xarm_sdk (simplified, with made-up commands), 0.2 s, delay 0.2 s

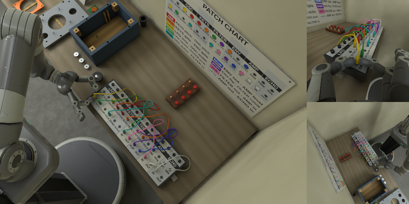R 418 59 71, 28 -90 -33, -95 -30 1, 13, tips 0 -20 158, 30 110 169, 0 17 161, -30 114 166. Base. Camera 311 -425 1184, 23 22 -95, 66 -75 -2
arm.set_servo_cartesian([417.8, 59.0, 71.1, 178.5, -70.7, -71.1])
arm.set_gripper_position(72)
arm.move_thumb(0.0, -19.6, 158.2)
arm.move_index(30.3, 109.9, 168.7)
arm.move_middle(0.0, 16.7, 160.7)
arm.move_ring(-30.3, 113.7, 166.1)
base.move(0.0, 0.0, 0.0)

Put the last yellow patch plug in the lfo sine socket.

arm.set_servo_cartesian([420.1, 51.3, 80.4, 181.1, -70.6, -74.0])
arm.set_gripper_position(67)
arm.move_thumb(0.0, -18.5, 157.3)
arm.move_index(30.3, 121.5, 159.8)
arm.move_middle(0.0, 16.5, 160.0)
arm.move_ring(-30.3, 124.6, 156.7)
